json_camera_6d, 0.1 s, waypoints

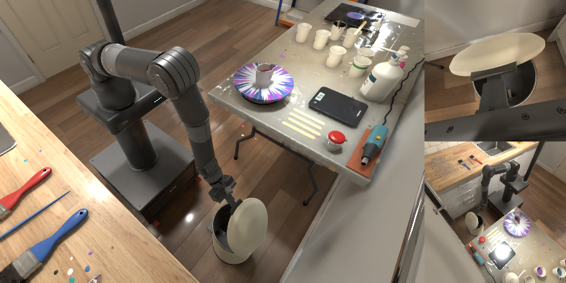R 89 265 930, 50 79 37, -64 62 -45, 0. Camera 1457, -1 -61 -80
{"arm": {"position": [0.089, 0.265, 0.930], "rotation": [0.585, 0.013, -0.811, -0.642, 0.619, -0.452], "gripper": 0.000}}

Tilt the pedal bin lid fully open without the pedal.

{"arm": {"position": [0.149, 0.280, 0.866], "rotation": [0.680, 0.184, -0.710, -0.642, 0.617, -0.455], "gripper": 0.001}}
